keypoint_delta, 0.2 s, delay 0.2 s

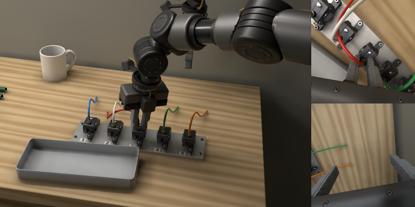R 124 602 1170, 0 100 0, 17 0 99, 110. L -17 687 935, -11 99 9, 93 7 36, 17. Camera 753, 2 55 83, 100 -4 0

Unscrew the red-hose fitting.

R500500500 L500500500484501477517500522
